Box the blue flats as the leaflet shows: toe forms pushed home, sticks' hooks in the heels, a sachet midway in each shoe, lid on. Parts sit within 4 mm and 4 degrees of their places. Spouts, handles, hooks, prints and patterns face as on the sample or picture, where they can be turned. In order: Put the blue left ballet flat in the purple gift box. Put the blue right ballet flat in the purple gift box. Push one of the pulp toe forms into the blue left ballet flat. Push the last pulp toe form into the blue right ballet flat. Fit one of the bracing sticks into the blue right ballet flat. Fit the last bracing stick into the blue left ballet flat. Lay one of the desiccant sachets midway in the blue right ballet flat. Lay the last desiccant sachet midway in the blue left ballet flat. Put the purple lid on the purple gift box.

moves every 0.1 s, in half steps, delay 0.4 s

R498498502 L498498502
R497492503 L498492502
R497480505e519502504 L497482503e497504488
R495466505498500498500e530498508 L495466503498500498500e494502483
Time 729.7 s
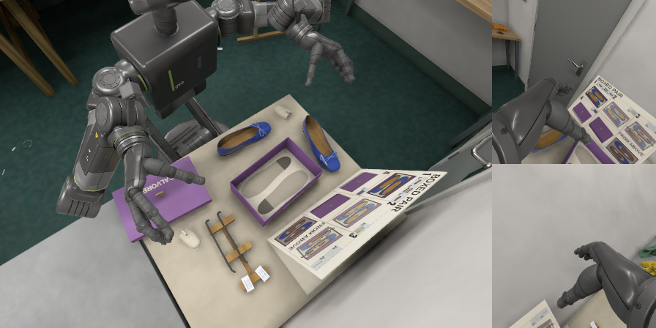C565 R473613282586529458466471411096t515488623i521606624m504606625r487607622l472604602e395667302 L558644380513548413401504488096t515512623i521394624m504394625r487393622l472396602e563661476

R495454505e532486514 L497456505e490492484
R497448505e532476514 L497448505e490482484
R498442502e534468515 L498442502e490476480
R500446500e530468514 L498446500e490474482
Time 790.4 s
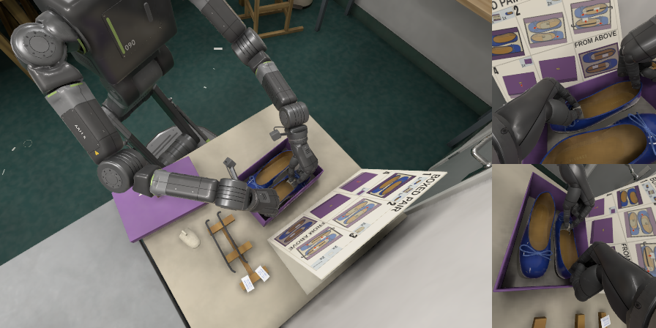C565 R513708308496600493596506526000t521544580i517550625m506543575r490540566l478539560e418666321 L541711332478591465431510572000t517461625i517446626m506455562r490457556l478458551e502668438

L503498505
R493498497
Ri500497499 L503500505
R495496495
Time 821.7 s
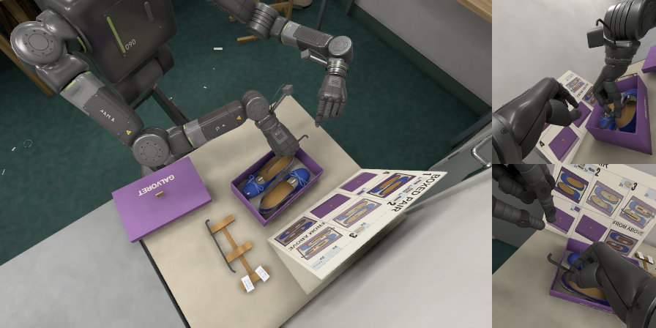C565 R538698356528593522558501419000t515540625i516556626m506544567r490541560l479541554e435665338 L555672365484579441520561576000t515463625i516444626m506457574r490460566l479461559e513661460

R494502499497492497500
R489516496501492496500
R486530493505496495500
R483532487503500495500
R480524482
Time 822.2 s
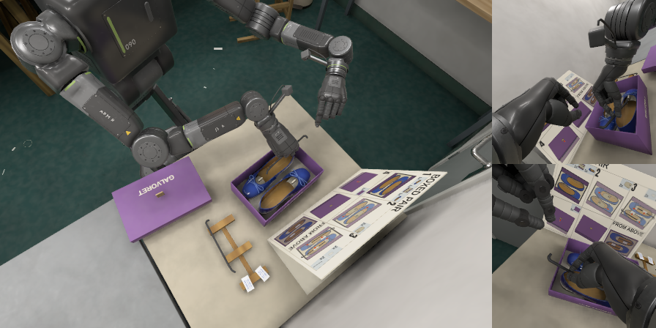C565 R537698356529593522560500420000t515540625i516556626m506544567r490541560l479541554e435665338 L555672365484579441520561576000t515463625i516444626m506457574r490460566l479461559e513661460

R478518482498500502500
R475516481495500505500
R478514484493500508500
R481512486493500508500
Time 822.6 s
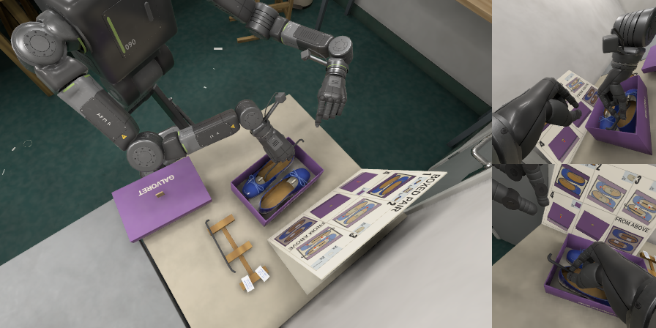C565 R535703354531592524562500421000t515540625i516556626m506544567r490541560l479541554e430668336 L555672365484579441520561576000t515463625i516444626m506457574r490460566l479461559e513661460

R483508487493500508500
R485508489493500508500
R485506489495500505500
R485506489495500505500e498494490
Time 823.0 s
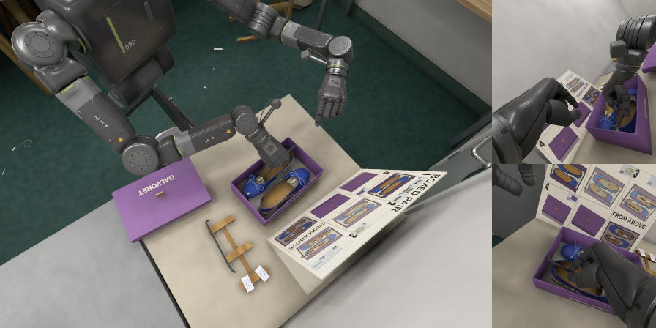C565 R531707351527594521562499421000t515540625i516556626m506544567r490541560l479541554e427670334 L555672365484579441520561576000t515463625i516444626m506457574r490460566l479461559e513661460

R486506491495500505500
R490506492495500507500
R490506492495500507500
R490506494495500505500
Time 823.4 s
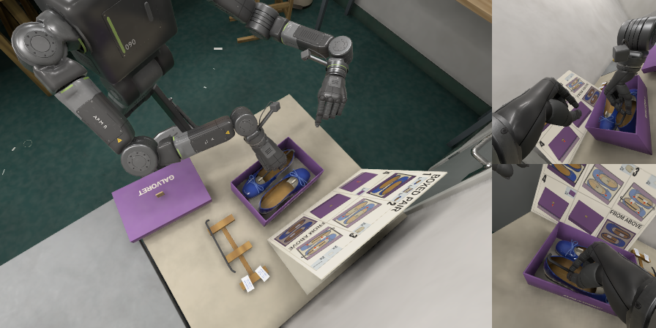C565 R528709348523596517562499421000t515540625i516556626m506544567r490541560l479541554e427670334 L555672365484579441520561576000t515463625i516444626m506457574r490460566l479461559e513661460

R493502497497500503500
R496500499498500502500
hold
hold
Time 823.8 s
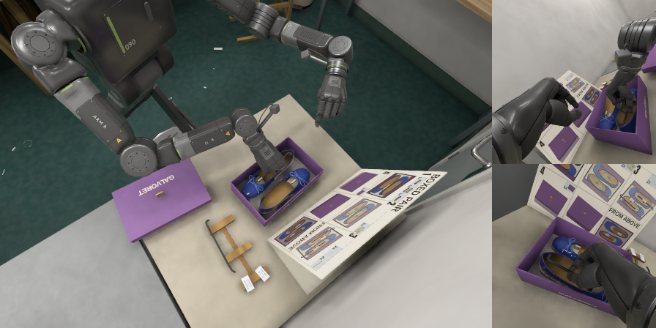C565 R526711347518597513562499421000t515540625i516556626m506544567r490541560l479541554e427669332 L555672365484579441520561576000t515463625i516444626m506457574r490460566l479461559e513661460

Rt500503499i500496499
R498496500t501500500i500499500
Rt500499500i500501500
Rt500498500i500502500
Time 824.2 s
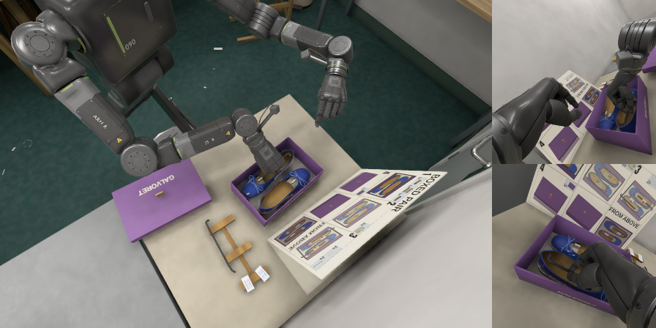C565 R526711346517598512562499421000t515540625i516556626m506544567r490541560l479541554e427669333 L555672365484579441520561576000t515463625i516444626m506457574r490460566l479461559e513661460

R498496498t500498500i500503500
R498494498t500497500i500503500
R496486499t500496500m500500502r500500501l500500501
R496476501i500501500r500500502l500500502
R498462500m500501503r500501503
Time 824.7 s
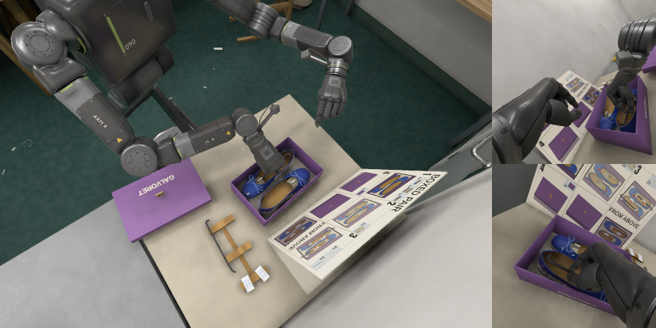C565 R526711346517598512562499421000t515538625i516557626m506544567r490541560l479541554e427669333 L555672365484579441520561576000t515463625i516444626m506457574r490460566l479461559e513661460

R498452500i500499500m500500502r500500503
R498438498m500500502l500500502
R498430498m500500502r500500502
R498438498m500500502r500500502e514476487
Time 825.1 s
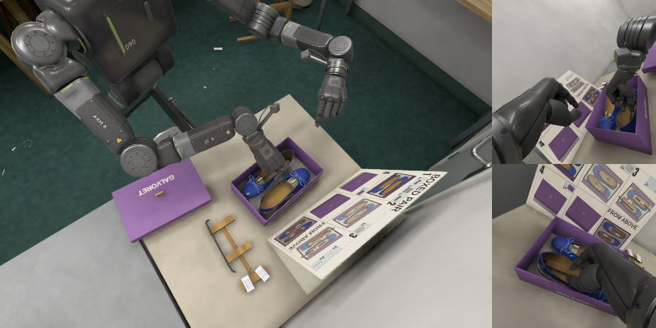C565 R526709346517598512562499421003t515535625i516560626m506544568r490541561l478541555e427668332 L555672365484579441520561576000t515463625i516444626m506457574r490460566l479461559e513661460

R496458501m500500502l500499501
R498476500r500499501
R498488500m500499502r500499501
Rl501499501
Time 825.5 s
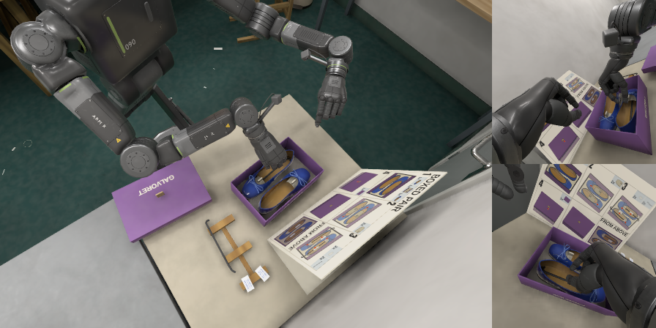C565 R526697346517598512562499421003t515534625i516559626m506544571r490541564l478541557e429665330 L555672365484579441520561576000t515463625i516444626m506457574r490460566l479461559e513661460

R498496498
hold
hold
Lt504498500i500495501m500500501
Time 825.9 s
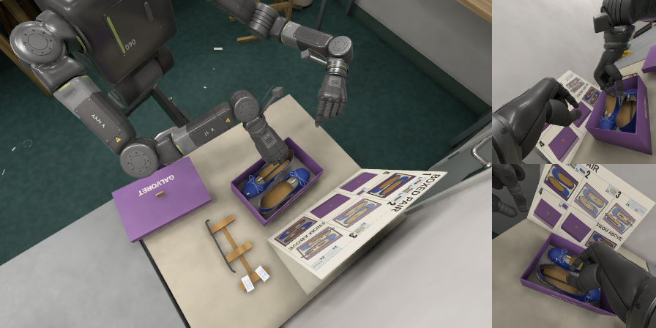C565 R526692346517598512562499421003t515534625i516559626m506544573r490541565l478540558e430663329 L555672365484579441520561576000t515463625i516444626m506457574r490460566l479461559e513661460

Lt526487496i499474502m499501515r500501505l500500501
Lt544471484i501439492m497472545r499493531l500501513
Lt544457468i508426477m495419545r494453553l493479540
Lt522450458i508441471m497398516r494408535l483437538
Lt498458462i509471480m501420488r494407504l480421514
Lt491474476l485437488
